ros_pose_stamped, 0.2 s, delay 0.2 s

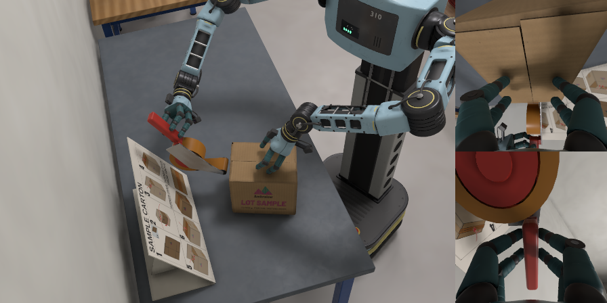R 674 -267 1067, 80 60 0, -48 64 60, 15, tips 18 -16 130, 19 15 130, -19 16 130, -19 -16 130. L 510 -39 981, 28 -42 -87, 83 56 0, 65, tips 18 41 131, 19 -40 131, -19 -41 131, -19 41 131. Base. Camera 1220 618 2192, -41 -49 -77, -70 71 -7
right_pose: {position: {x: 0.6737, y: -0.2669, z: 1.0667}, orientation: {x: -0.002, y: 0.707, z: 0.426, w: 0.564}}
right_gripper: {position: 0.0151}
right_thumb: {thumb_x: 0.0183, thumb_y: -0.0163, thumb_z: 0.1300}
right_index: {index_x: 0.0186, index_y: 0.0150, index_z: 0.1302}
right_middle: {middle_x: -0.0186, middle_y: 0.0157, middle_z: 0.1299}
right_ring: {ring_x: -0.0186, ring_y: -0.0156, ring_z: 0.1303}
left_pose: {position: {x: 0.5103, y: -0.0387, z: 0.9808}, orientation: {x: 0.455, y: 0.852, z: -0.122, w: 0.229}}
left_gripper: {position: 0.0647}
left_thumb: {thumb_x: 0.0182, thumb_y: 0.0405, thumb_z: 0.1315}
left_index: {index_x: 0.0186, index_y: -0.0404, index_z: 0.1314}
left_middle: {middle_x: -0.0186, middle_y: -0.0415, middle_z: 0.1312}
left_ring: {ring_x: -0.0186, ring_y: 0.0415, ring_z: 0.1305}
base: {forward: 0.0000, left: 0.0000, turn_left: 0.000}

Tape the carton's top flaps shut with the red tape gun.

right_pose: {position: {x: 0.6649, y: -0.2555, z: 1.0607}, orientation: {x: 0.023, y: 0.706, z: 0.447, w: 0.548}}
right_gripper: {position: 0.0002}
right_thumb: {thumb_x: 0.0183, thumb_y: 0.0071, thumb_z: 0.1188}
right_index: {index_x: 0.0186, index_y: -0.0203, index_z: 0.1068}
right_middle: {middle_x: -0.0186, middle_y: -0.0194, middle_z: 0.1088}
right_ring: {ring_x: -0.0186, ring_y: 0.0206, ring_z: 0.1071}
left_pose: {position: {x: 0.5106, y: -0.0382, z: 0.9747}, orientation: {x: 0.454, y: 0.852, z: -0.122, w: 0.228}}
left_gripper: {position: 0.0754}
left_thumb: {thumb_x: 0.0191, thumb_y: 0.0447, thumb_z: 0.1317}
left_index: {index_x: 0.0186, index_y: -0.0464, index_z: 0.1313}
left_middle: {middle_x: -0.0186, middle_y: -0.0419, middle_z: 0.1312}
left_ring: {ring_x: -0.0186, ring_y: 0.0419, ring_z: 0.1305}
base: {forward: 0.0001, left: 0.0001, turn_left: 0.000}
